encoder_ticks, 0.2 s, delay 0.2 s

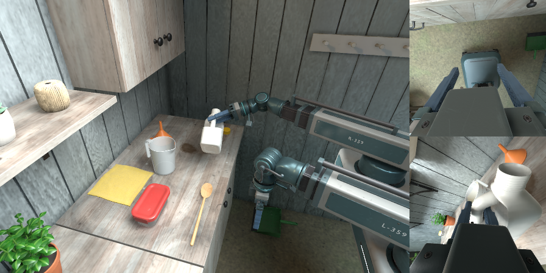R joints 27 30 46 61 -50 -5, 683 -321 1098, 88 29 -38, -19 -51 -84, 25. L joints -22 2 3 0 -90 22, 428 14 950, 1 0 -100, 0 -100 0, 80. Torso joints 700. Camera 458 583 1632, 23 -80 -55, -96 -27 0
2360,30,46,2736,1483,1992,25,1792,2,3,2046,1029,2304,80,700

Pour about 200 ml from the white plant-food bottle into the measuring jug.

2352,48,64,2834,1333,2016,0,1792,2,3,2046,1029,2304,80,700
